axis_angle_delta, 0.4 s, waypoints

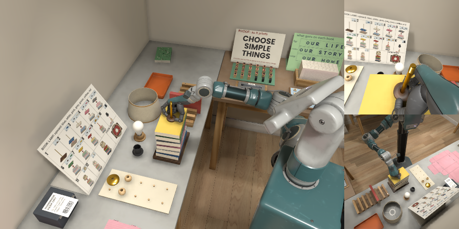R 580 -274 194, 4 42 -90, 100 -9 0, 23, tips 17 20 107, 17 72 108, 7 45 65, -10 42 57, -22 41 52. Base. Camera 115 458 1054, 38 -61 -69, -86 -52 -1

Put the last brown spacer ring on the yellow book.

rotation: -0.85 0.49 -0.19 0.3; gripper: 2.0; thumb: 0.0 0.1 0.0; index: 0.0 -0.2 -0.1; middle: 0.0 0.0 0.0; ring: 0.0 0.0 0.0; little: 0.1 0.0 0.0
base: 0.0 0.0 0.0
